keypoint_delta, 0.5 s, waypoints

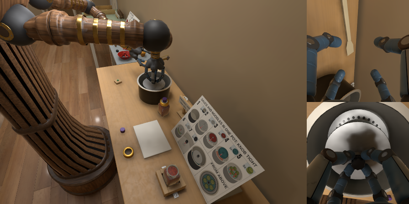R 28 661 936, 0 100 0, -20 0 -98, 27, tips 0 -22 180, 23 0 180, 0 24 180, -23 0 180. L -25 635 1197, 72 65 26, 14 -50 86, 100, tips 0 60 179, 60 0 179, 0 -60 179, -59 0 179. Base. Camera 804, 2 69 73, 100 -3 0

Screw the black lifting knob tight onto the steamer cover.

R499503500499501482501501516t500516489i476500485m501477486r522500486 L500500500500499499500500500t500500500i500500500m500501500r500500500
